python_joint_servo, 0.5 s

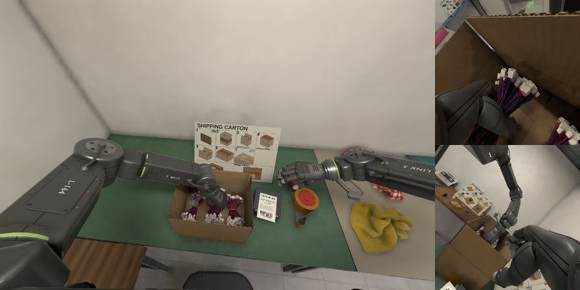R joints 90 73 -125 102 -15 47 69, 401 -232 1080, 2 44 -90, 7 90 44, 51, tips 12 8 104, 18 71 106, 3 71 105, -10 72 102, -23 73 92. L joints 71 19 -117 90 -100 44 146, 386 25 907, 10 33 -94, 30 89 34, 14, tips 13 -23 105, 17 -50 105, 3 -49 106, -10 -52 102, -23 -54 91. Torso joints 917. Base. Camera 130 0 1586, 66 1 -75, 2 -100 0
right.servo_j([1.577, 1.272, -2.182, 1.779, -0.269, 0.826, 1.196])
right.gripper.move(0.051)
right.move_thumb(0.012, 0.008, 0.104)
right.move_index(0.018, 0.071, 0.106)
right.move_middle(0.003, 0.071, 0.105)
right.move_ring(-0.010, 0.072, 0.102)
right.move_little(-0.023, 0.073, 0.092)
left.servo_j([1.237, 0.335, -2.042, 1.579, -1.748, 0.770, 2.557])
left.gripper.move(0.014)
left.move_thumb(0.013, -0.023, 0.105)
left.move_index(0.017, -0.050, 0.105)
left.move_middle(0.003, -0.049, 0.106)
left.move_ring(-0.010, -0.052, 0.102)
left.move_little(-0.023, -0.054, 0.091)
torso.move(0.917)
base.move(0.000, 0.000, 0.000)

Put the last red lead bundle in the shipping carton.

right.servo_j([1.577, 1.272, -2.181, 1.779, -0.268, 0.827, 1.194])
left.servo_j([1.147, 0.276, -2.069, 1.454, -1.811, 0.731, 2.550])
left.gripper.move(0.012)
left.move_thumb(0.012, -0.024, 0.104)
left.move_index(0.017, -0.049, 0.105)
left.move_little(-0.024, -0.054, 0.091)
